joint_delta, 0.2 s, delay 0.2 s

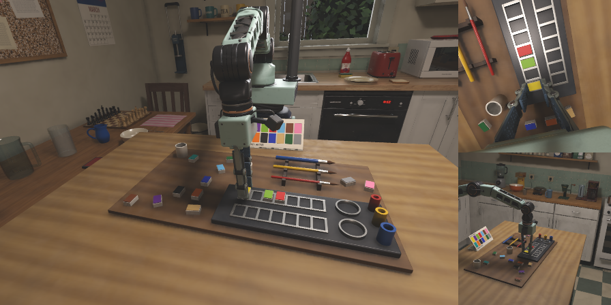R joints -7 69 -1 39 6 72 94, 714 104 56, 0 7 -100, 100 3 0, 31. Torso joints 435. Base. Camera 1168 230 383, -84 -30 -45, -32 95 -4

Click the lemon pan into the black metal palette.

R500515499489500501500469 T499 B500500500
